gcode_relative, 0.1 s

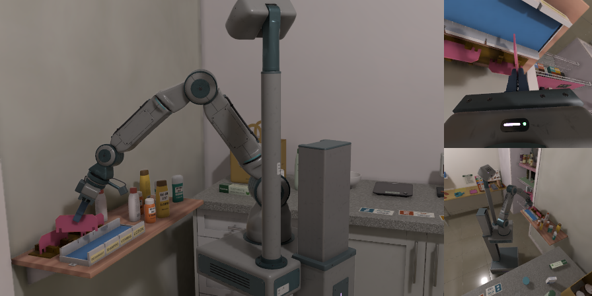R 460 450 1047, 32 38 -87, -78 62 -1, 2. Base. Camera -866 1088 1501, 71 -68 -17, -69 -72 -2

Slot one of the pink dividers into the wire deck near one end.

G91 G1 X-5.0 Y-2.0 Z-1.9 A0.0 B-0.1 C-4.1 S0.0
